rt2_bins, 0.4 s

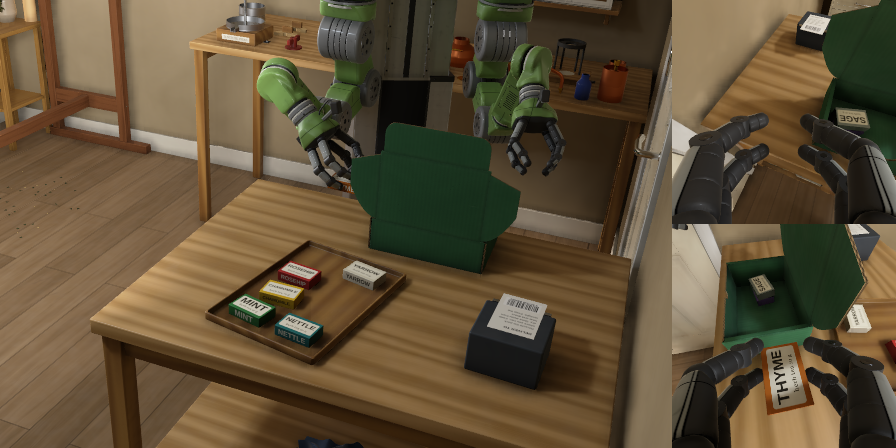R 491 -246 126, 50 57 -65, 75 -66 1, 40, tips 18 -28 147, 18 28 147, -18 30 147, -18 -30 147. L 540 141 162, 75 -13 -65, -17 -98 0, 31, tips 18 23 147, 18 -24 147, -18 -24 147, -18 24 147. Base. Camera 1992 -539 808, -87 16 -46, 15 99 5

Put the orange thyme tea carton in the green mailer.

0 137 182 126 121 133 140 175 128 128 128 128 128 128 128 127 127 128 129 127 128 128 128 128 128 128 192 128 128 128 128 128 128 128 128 128 128 128 128 128 128 128
